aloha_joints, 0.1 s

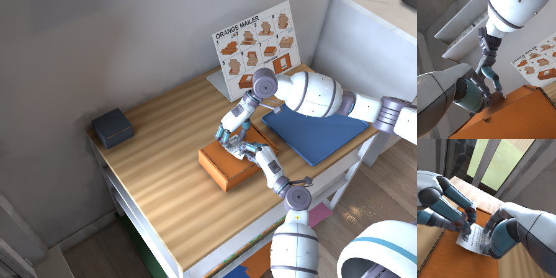R joints 66 29 -53 89 76 -71 -35, 708 -14 900, -2 0 -100, 20 98 -1, 26, tips 22 35 153, 30 81 154, 6 81 154. L joints 18 14 -42 113 -74 -49 76, 633 -13 912, 85 5 -53, -53 -2 -85, 0, tips 22 -51 153, 30 -67 154, 6 -67 153. Torso joints 519. Base. Camera 102 578 1996, 48 -38 -79, -61 -80 1
[0.314, 0.239, -0.737, 1.969, -1.289, -0.850, 1.318, 0.00, 0.022, -0.051, 0.153, 0.030, -0.067, 0.154, 0.006, -0.067, 0.153, 1.154, 0.509, -0.932, 1.553, 1.318, -1.231, -0.612, 0.22, 0.022, 0.035, 0.153, 0.030, 0.081, 0.154, 0.006, 0.081, 0.154, 0.519, 0.000, 0.000, 0.000]

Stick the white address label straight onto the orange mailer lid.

[0.322, 0.236, -0.734, 1.967, -1.282, -0.848, 1.311, 0.00, 0.023, -0.059, 0.150, 0.030, -0.061, 0.152, 0.006, -0.066, 0.152, 1.143, 0.503, -0.934, 1.532, 1.318, -1.217, -0.632, 0.22, 0.022, 0.034, 0.153, 0.029, 0.082, 0.154, 0.006, 0.081, 0.154, 0.517, 0.000, 0.000, 0.000]
